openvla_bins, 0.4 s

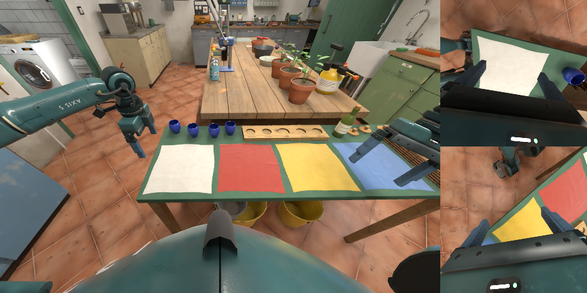R 405 58 376, -34 75 57, -87 -48 12, 110. L -255 -17 518, 1 71 71, -1 -71 71, 110. Base. Head 0 45. Camera 1297, 0 -71 -71

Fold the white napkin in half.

69 143 170 81 144 180 255 128 128 128 128 128 128 255 128 128 128 128 128
